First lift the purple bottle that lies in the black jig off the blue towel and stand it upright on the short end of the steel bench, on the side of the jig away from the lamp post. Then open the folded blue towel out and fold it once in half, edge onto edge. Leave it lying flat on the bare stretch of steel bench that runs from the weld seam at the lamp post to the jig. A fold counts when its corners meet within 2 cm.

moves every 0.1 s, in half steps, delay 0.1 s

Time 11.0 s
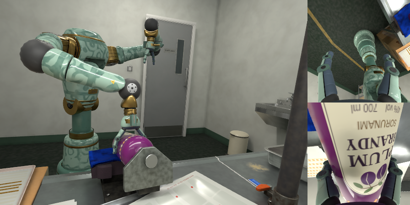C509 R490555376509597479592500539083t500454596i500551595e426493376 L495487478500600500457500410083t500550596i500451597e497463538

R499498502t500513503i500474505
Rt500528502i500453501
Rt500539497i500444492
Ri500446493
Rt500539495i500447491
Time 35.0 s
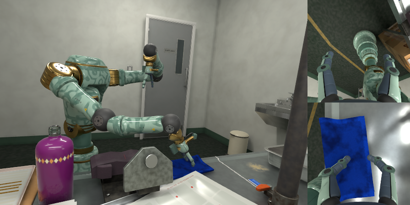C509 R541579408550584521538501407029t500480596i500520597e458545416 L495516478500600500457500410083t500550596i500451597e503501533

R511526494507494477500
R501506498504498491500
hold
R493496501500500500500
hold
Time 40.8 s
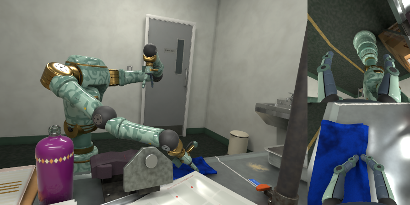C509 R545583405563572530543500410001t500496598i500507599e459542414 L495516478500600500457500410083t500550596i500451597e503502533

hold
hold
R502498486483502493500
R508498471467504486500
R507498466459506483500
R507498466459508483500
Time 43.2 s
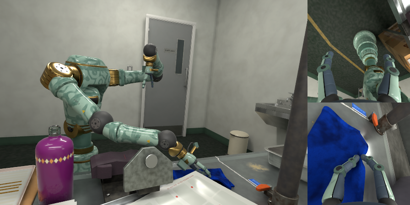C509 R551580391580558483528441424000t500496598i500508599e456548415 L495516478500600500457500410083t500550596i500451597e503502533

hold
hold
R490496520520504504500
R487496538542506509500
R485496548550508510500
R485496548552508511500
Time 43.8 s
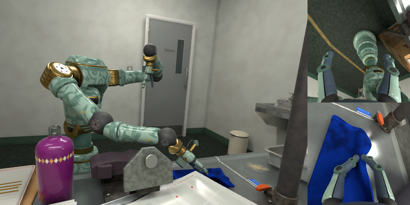C509 R550580396577564493527458413000t500496598i500508599e456549416 L495516478500600500457500410083t500550596i500451597e503502533

R485496548551508513500
R485496548549508512500
R484500554544506508500
R483502562539504505500
R481504568534502506500
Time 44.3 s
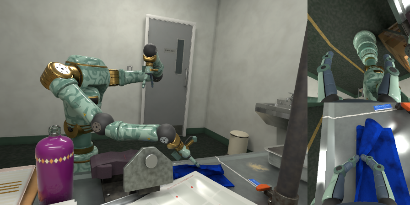C509 R546580410571568518523502403000t500496598i500507599e455551421 L495516478500600500457500410083t500550596i500451597e503502533

R479504571533500505500
R478504573532500502500
R481504568528500501500e485520526
R487502542519500501500e491512511
Ri500466474e497502501
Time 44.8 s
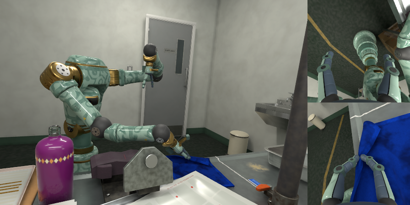C509 R542582429569563536522529407000t500496598i500507599e451557430 L495516478500600500457500410083t500550596i500451597e503501533

hold
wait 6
Rt500521486i500469478
Rt500507494i500485490
Rt500489498i500505497
Rt500484498i500513498
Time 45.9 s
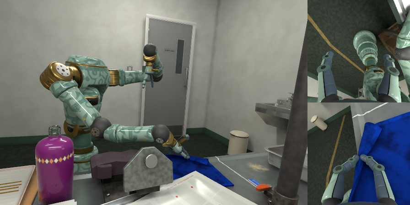C509 R542582430569562537522531407001t500495597i500507598e451558430 L495516478500600500457500410083t500550596i500451597e503502533

Rt500483499i500516499
Rt500489500i500513500
Rt500496500i500506500
Ri500501500
Rt500501500
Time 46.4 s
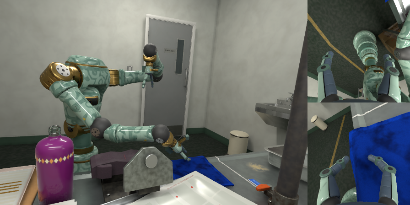C509 R542582430569562537522531407032t500478596i500521596e451558430 L495516478500600500457500410083t500550596i500451597e503502533

hold
R496486500
R496460505498500499500e501496492
R494452510489500500500e500498489
R492462514472502499500e496502498
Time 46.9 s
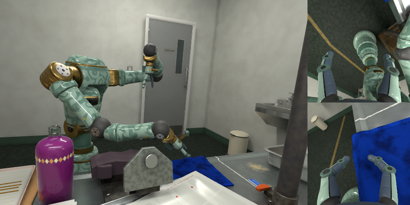C509 R542576430569563536522529407031t500479596i500520596e451558430 L495516478500600500457500410083t500550596i500451597e503502533

R490478520457502499500
R489490526444500499500
R488496528439500501500
R489498526437502500500
R490498524438502498500
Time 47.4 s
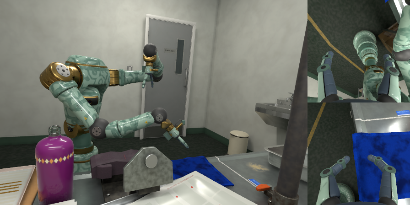C509 R540573436569572504521485403030t500479596i500520596e449560432 L495516478500600500457500410083t500550596i500451597e503502533

R487500525438502498500
R490498520451502499500
R494498508474500500500
hold
hold
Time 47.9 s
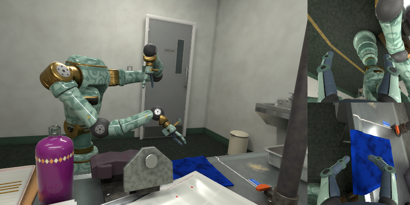C509 R538573440569567474520448417030t500479596i500520596e449560437 L495516478500600500457500410083t500550596i500451597e503502533

hold
R497520501477500493500t500498500i500502500
R497542503452498486500
R496552505442498484500
R496552505443498485500
R499542497450496486500
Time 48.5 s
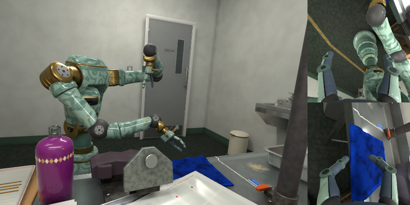C509 R538580440574552458516425435033t500477596i500522596e446562437 L495516478500600500457500410083t500550596i500451597e503502533

R501530487459498489500
R504514474476500494500
R506500466
R503496473
hold
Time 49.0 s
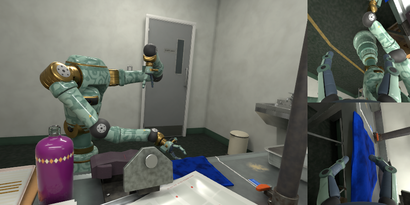C509 R539587436578532446510409461034t500477596i500522596e447561437 L495516478500600500457500410083t500550596i500451597e503501533

hold
hold
Rt500504500i500496500
hold
Rt500504500i500496500
Rt500504500i500496500
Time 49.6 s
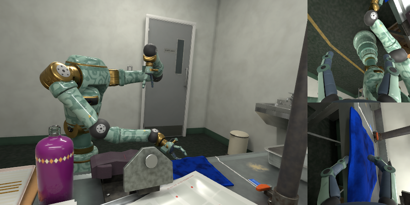C509 R540587435578532446510409460028t500480596i500519596e448561436 L495516478500600500457500410083t500550596i500451597e503502533

Rt500504500i500496500
Rt500504500i500496500
Rt500504500i500496500
Rt500504500i500496500
Rt500504500i500496500
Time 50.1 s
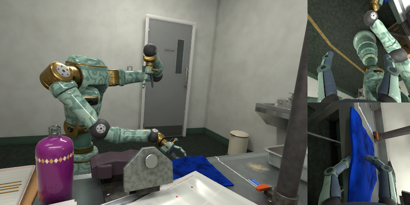C509 R540587435578532446510409460017t500486596i500514596e448561436 L495516478500600500457500410083t500550596i500451597e503502533

Rt500504500i500496500
Rt500504500i500496500
Rt500504500i500496500
Rt500504500i500498500
Rt500504500i500502500
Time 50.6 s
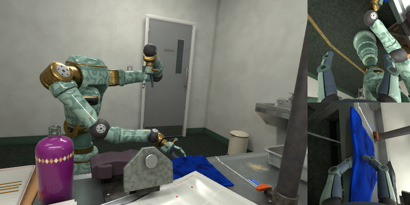C509 R540587435578532446510409460006t500492596i500509596e448561436 L495516478500600500457500410083t500550596i500451597e503502533

Rt500504500
Rt500504500
Rt500504500
Rt500504500
Rt500504500
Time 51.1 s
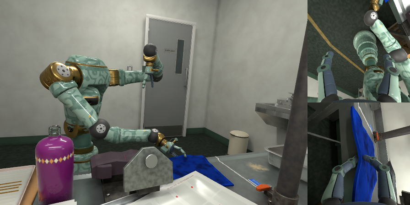C509 R540587435578532446510409460003t500497596i500512597e448561436 L495516478500600500457500410083t500550596i500451597e503502533

Rt500504500
Rt500506496i500489496
Rt500513491i500477489
Rt500518486i500470481
hold
Ri500472482
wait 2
R502470486e503496482
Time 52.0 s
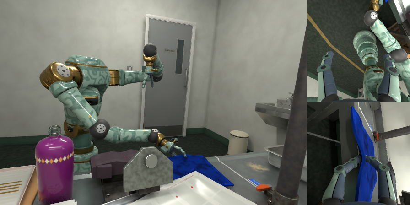C509 R540587435578532446510409460000t500500596i500511596e448561436 L495516478500600500457500410083t500550596i500451597e503502533

R506446470504500500500e504496469
R508452454510500502500e504494465
R513468443517500505500
R515480439526500506500
R514488441532500507500
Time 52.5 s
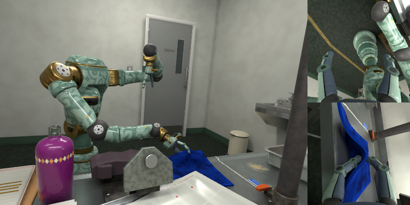C509 R542578426577537449512412454000t500500596i500511596e448560429 L495516478500600500457500410083t500550596i500451597e503502533

R510492444536500508500
R509496447537500511500
R511496448537498511500
R511498446537500509500
R510506444539500510500
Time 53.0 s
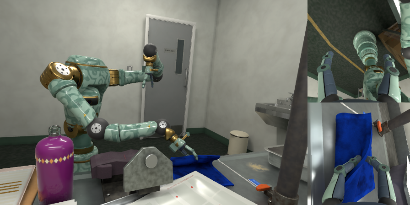C509 R546577411573558464519432429000t500500596i500511596e451556421 L495516478500600500457500410083t500550596i500451597e503502533

R509512441539500510500
R509518437537500511500
R506520438535500510500
R501512461522500505500
hold
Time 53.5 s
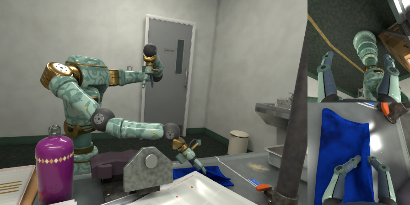C509 R549581395567573487524463410000t500500596i500511596e459543414 L495516478500600500457500410083t500550596i500451597e503502533

hold
hold
hold
hold
hold
R492496503
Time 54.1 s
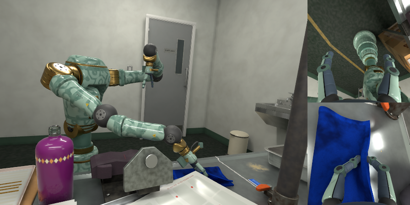C509 R550582394567574490524465409000t500500596i500511596e460541414 L495516478500600500457500410083t500550596i500451597e503502533

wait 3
Rt500517488i500473484
Rt500508493i500481491
Rt500494499i500496498
Rt500486501i500505501
Rt500486500i500507501
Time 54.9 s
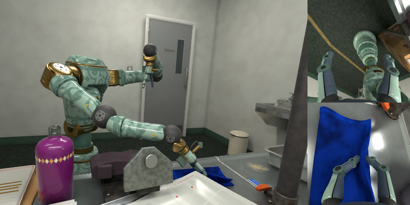C509 R549582394567574490524465409001t500497596i500509596e459542414 L495516478500600500457500410083t500550596i500451597e503502533

Rt500488501i500508502
Rt500496500i500504501
Ri500501500
hold
Rt500501500
R495492502
R492476508
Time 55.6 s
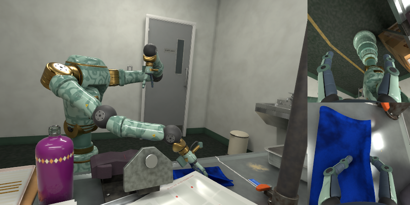C509 R549582394567574490524465409020t500484596i500515597e459542414 L495516478500600500457500410083t500550596i500451597e503502533

R489460515
R489452526
R488452538
R485452552
R481450561e494514508
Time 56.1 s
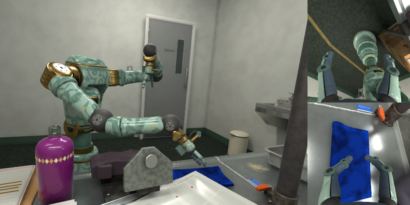C509 R548573400567574489524465409020t500484596i500515597e456546414 L495516478500600500457500410083t500550596i500451597e503502533

R481450566502500501500
R483452567
R482450568
R484456560
R488474534
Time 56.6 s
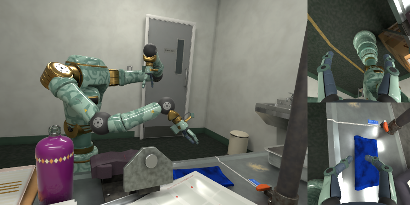C509 R544560417566574490524466409020t500484596i500515597e455549418 L495516478500600500457500410083t500550596i500451597e503501533

hold
hold
hold
R498498499
hold
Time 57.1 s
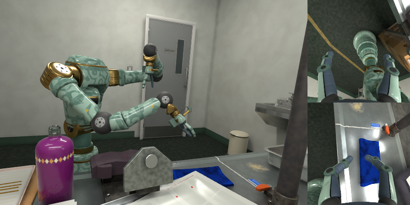C509 R543557421566574490524466409020t500484596i500515597e456549420 L495516478500600500457500410083t500550596i500451597e503501533

hold
hold
hold
hold
hold
